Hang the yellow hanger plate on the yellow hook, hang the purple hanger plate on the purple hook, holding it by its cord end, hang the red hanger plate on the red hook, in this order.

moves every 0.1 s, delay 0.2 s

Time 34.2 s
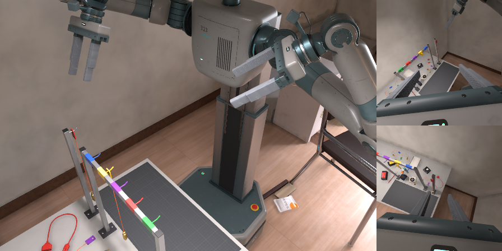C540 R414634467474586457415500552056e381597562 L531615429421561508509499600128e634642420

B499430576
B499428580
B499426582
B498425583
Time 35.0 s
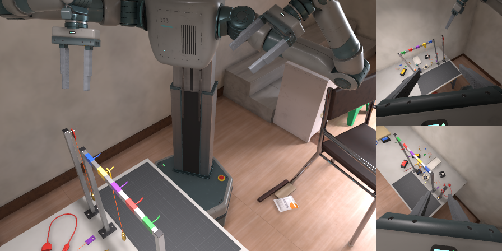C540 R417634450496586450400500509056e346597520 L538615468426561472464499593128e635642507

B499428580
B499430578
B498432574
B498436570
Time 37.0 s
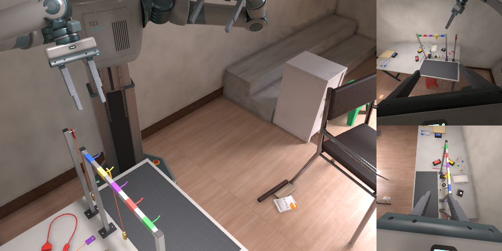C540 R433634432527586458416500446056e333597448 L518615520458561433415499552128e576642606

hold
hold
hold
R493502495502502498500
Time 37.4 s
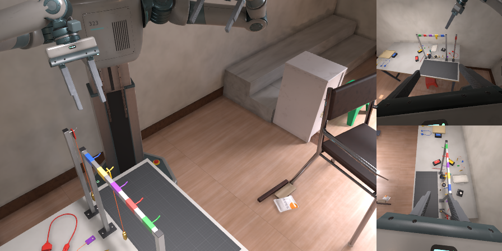C540 R433634432527586458416500446056e333597448 L518615520458561433415499552128e576642606

R486505488505505497500
R473511475510509495500
R462517463513512493500
R453522454516514492500
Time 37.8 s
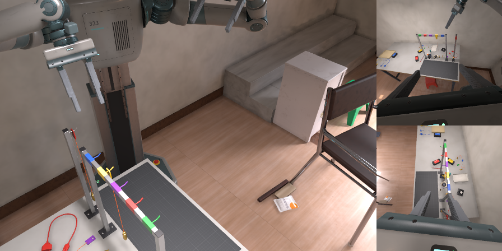C540 R430635429528587460414504450056e330599448 L518615520458561433415499552128e576642606

R449525449516515492500
R447527448517515492500
R449531448517516493500e469524510
R453539454517516493500
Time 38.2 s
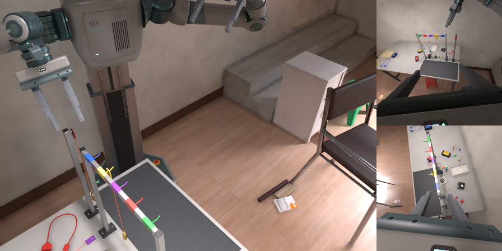C540 R416643414530591471408519465056e317609451 L518615520458561433415499552128e576642606

R460549461517516494500
R471560472517516495500
R481569482517517496500
R490575491517517497500
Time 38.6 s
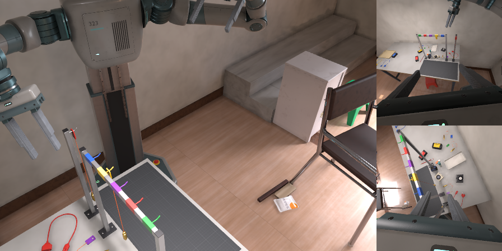C540 R403656401533593484406531485056e310617453 L518615520458561433415499552128e576642606

R497578498517517498500
R501580502517517498500
R502580504517516498500e512532494
R503581505518516499500e515532494
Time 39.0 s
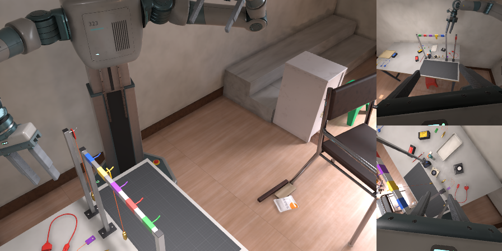C540 R401680399534594496406534508056e310627452 L518615520458561433415499552128e576642606

R502580504518516500500e518533494
R503580504518517500500e522536493
R503580504517517501500e524538494
R503580505517516502500e528538494
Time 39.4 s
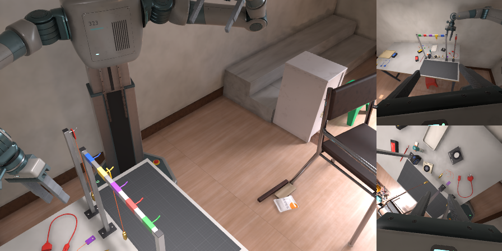C540 R402705400535593508410531531056e315637451 L518615520458561433415499552128e576642606

R503581506517516502500e532540494
R505580507518516503500
R507580508518516504500
R509577510518516504500
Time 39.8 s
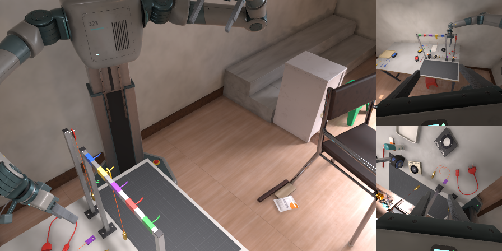C540 R403730401535591520417521551056e324649449 L518615520458561433415499552128e576642606

R510572511517515505500
R508559510514513505500
R507543508511510504500
R504526506507507503500
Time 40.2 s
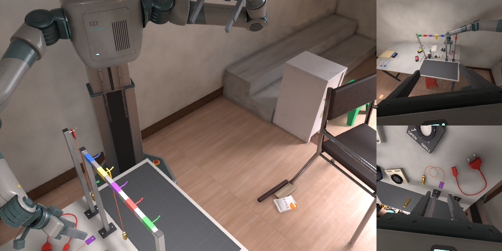C540 R406753403536588532425506566056e338662449 L518615520458561433415499552128e576642606

hold
hold
hold
hold
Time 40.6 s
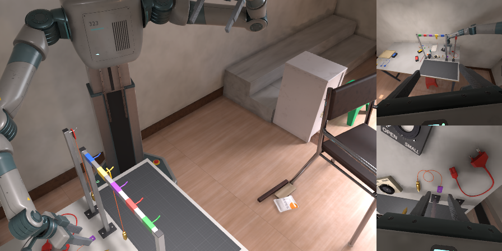C540 R408759405535587535429500571056e345667449 L518615520458561433415499552128e576642606

hold
hold
hold
R500499500
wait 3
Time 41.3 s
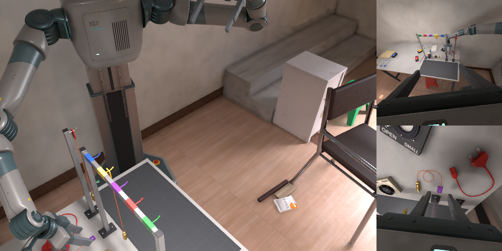C540 R408759404535587535429500571056e345667449 L518615520458561433415499552128e576642606

hold
R501507504500500500480
R502514507
R503520509500501500500
R503520508
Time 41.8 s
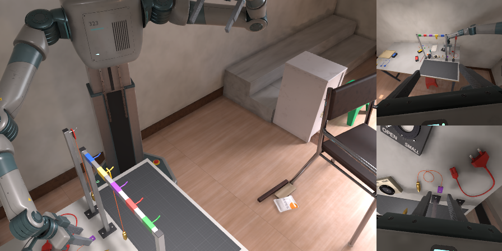C540 R408760405535587535429500571036e346668449 L518615520458561433415499552128e576642606

R502516506
R501512503
R500510502
R500509501
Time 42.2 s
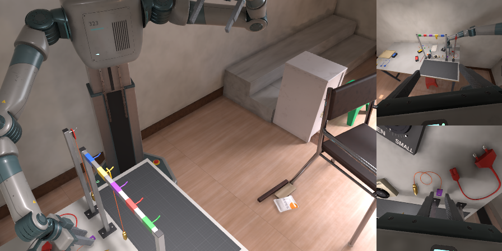C540 R409766407536587535430500571036e348671450 L518615520458561433415499552128e576642606

R499506501
hold
hold
hold
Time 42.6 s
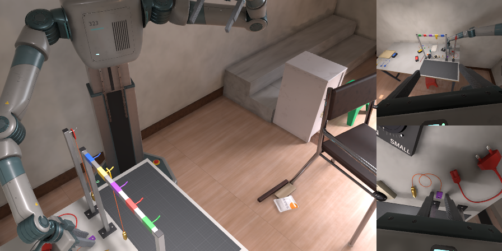C540 R409768407536587535430500571036e349672451 L518615520458561433415499552128e576642606

R499501501500500500464
R499500501
R500500502
hold
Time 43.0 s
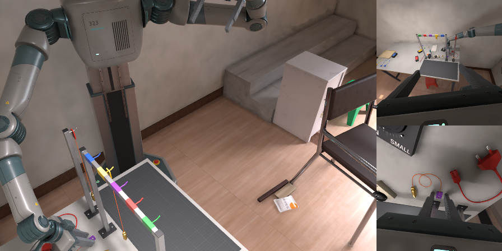C540 R409768406536587535430500571019e349672451 L518615520458561433415499552128e576642606

hold
hold
R499486501
R499472499
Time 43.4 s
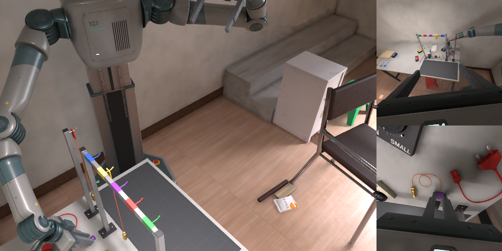C540 R409768407536587535430500571019e349672451 L518615520458561433415499552128e576642606

R500460495
R500455493
R503452491
R504448489
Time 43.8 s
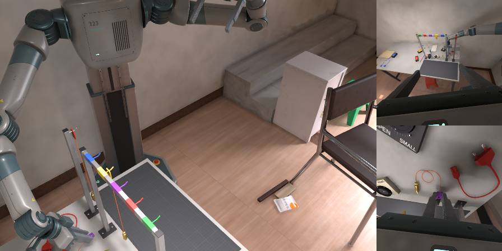C540 R410759405536587535430500572019e344667449 L518615520458561433415499552128e576642606

R505437486
R505426484
R506417482e503456487
R507413481
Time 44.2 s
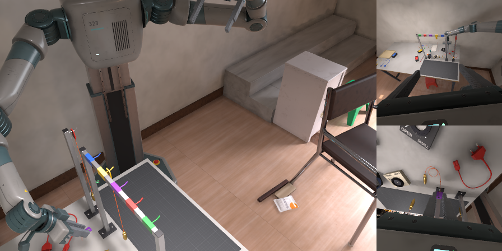C540 R411742401536587535430500572019e342658446 L518615520458561433415499552128e576642606

R508412481
R508411482
R507411485500500500500
R504412490500501500500
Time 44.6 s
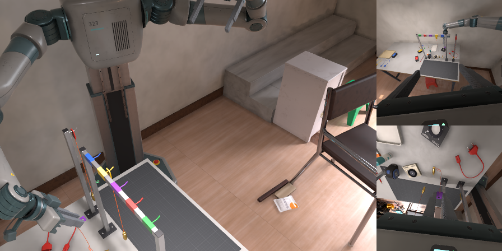C540 R413715395536587535430500572019e343644443 L518615520458561433415499552128e576642606

R497414498500502500500
R489418507501503499500
R481426515501504499500
R475433523501504498500
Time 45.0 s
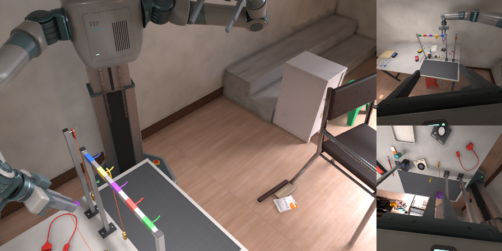C540 R414689393536587534431500573019e342631442 L518615520458561433415499552128e576642606

R469439530501504498500e452474512
R464443536501504498500
R458448544502504499500
R452455552502504499500
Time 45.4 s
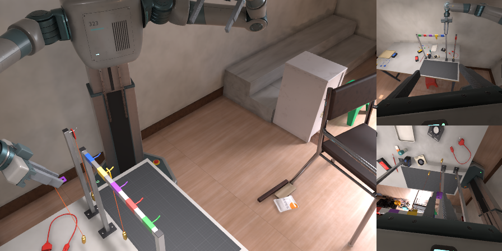C540 R406669400539586532435501576019e327623445 L518615520458561433415499552128e576642606

R450463561502504499500
R451470567502504498500
R461477571502503498500
R473481572502503499500e447500537
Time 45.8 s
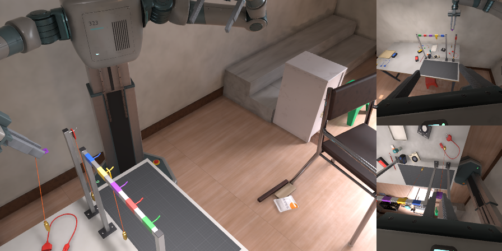C540 R392657417542586531439502579019e305620455 L518615520458561433415499552128e576642606

R487485571502503499500e460498531
R497487569502504499500e468497527
R509489568502504498500
R520490566502504498500
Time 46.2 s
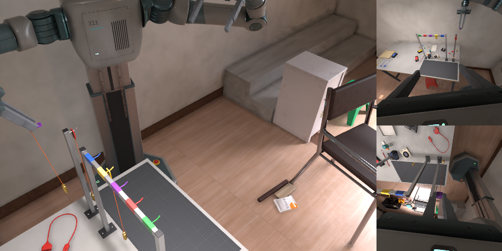C540 R385652438544585530442502581019e290619467 L518615520458561433415499552128e576642606

R537491559502504498500
R552493549502504498500
R565494536502504498500e534491472
R571495526502504498500e545488466
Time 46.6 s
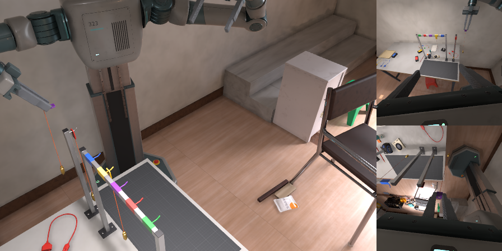C540 R394649456546584528446501584019e288618468 L518615520458561433415499552128e576642605

R568496520502504498500e547488467
R561496517502504498500e542489472
R553496511501504497500
R547496504501504497500
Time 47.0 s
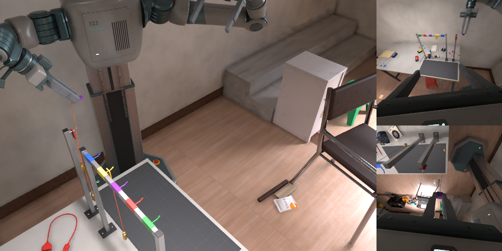C540 R415648463548583528449500586019e301615459 L518615520458561433415499552128e576642606

R544496495501504498500
R541497490501504498500
R530498491
R517499495500502499500
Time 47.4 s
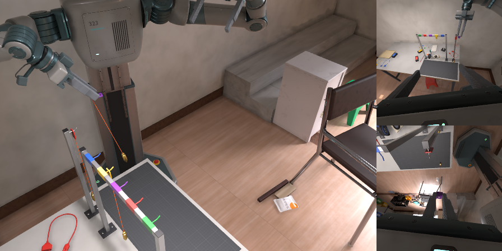C540 R429647462551582527453500588019e313613452 L518615520458561433415499552128e576642606

hold
hold
R499498501
hold
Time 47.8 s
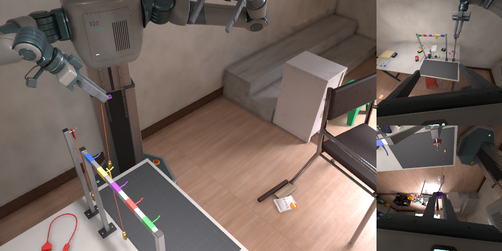C540 R434647461552581527454500589019e316612451 L518615520458561433415499552128e576642606

hold
hold
hold
B501505496
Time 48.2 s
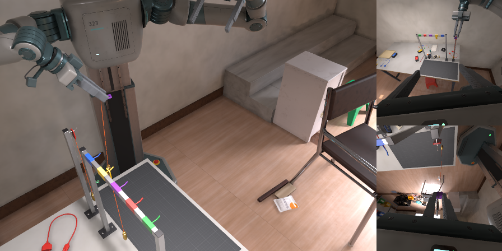C540 R434647461552581526455500589019e316612451 L518615520458561433415499552128e576642606

B503515486
B505529474
B508542463
B511552454
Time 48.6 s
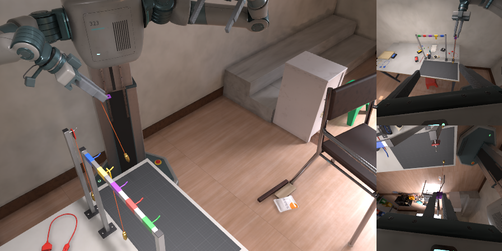C540 R433647461554581525458500591019e317612456 L519614517456562435417499555128e582642601

B513559447
B514561445
B513560445
B512556449
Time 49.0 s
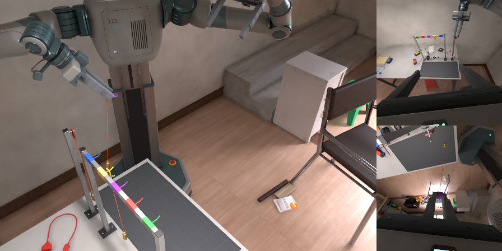C540 R440647464556581516472500596019e322612475 L534615506446561442426499567128e606642580

B510549455
B508538465
B505525477
B503512489
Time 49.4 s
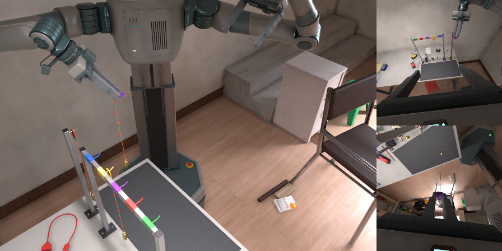C540 R444647464557581509485500599019e328612492 L543615495439561450435498576128e623642558

B502508493
B504513487
B507525477
B511536467
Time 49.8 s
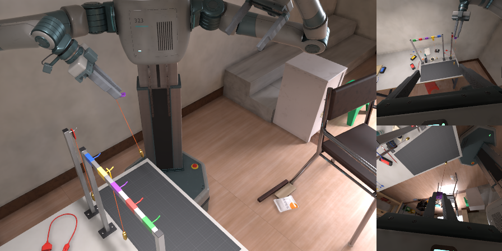C540 R443647465558581507488500599019e330612496 L542614491438561452438499579128e628642551

B514546459
B517554452
B519560446
B520563442
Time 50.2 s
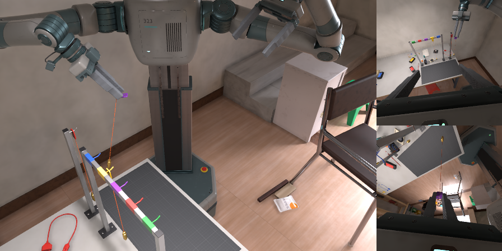C540 R449647463558581500499500600019e339612506 L551615478432561459447499585128e640642529

B521564440
B521564440
B521563442
B519559446
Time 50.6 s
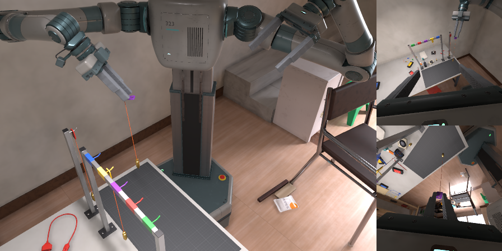C540 R453647460558581490517500599019e353612522 L556615458426561471463499593128e653642492

B517553451
B514545458
B511536466
B508525476
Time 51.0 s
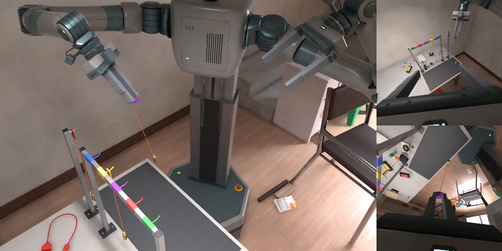C540 R458647457555581482531500595019e367612533 L560615439423561482477498597128e660642460

B504514486
hold
hold
hold
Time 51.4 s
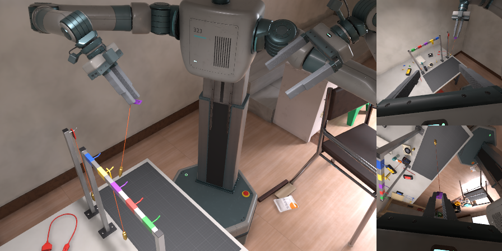C540 R458647456555581479535500594019e371612537 L559615434422561486481498598128e660641449

hold
hold
hold
hold
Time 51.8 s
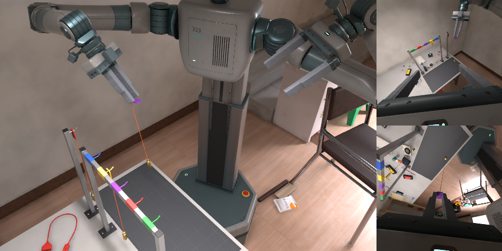C540 R458647456555581479535500594019e371612536 L559615434422561486481499598128e661642449

hold
hold
hold
hold
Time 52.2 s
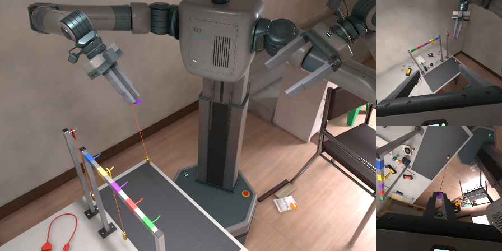C540 R458647456555581479535500594019e371612536 L559615434422561486481499598128e661642449

hold
hold
L500499502
hold
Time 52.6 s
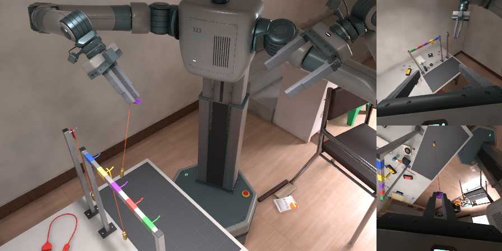C540 R458647456555581479535500594019e371612536 L559615434422561486481499598128e661642449

hold
hold
hold
hold
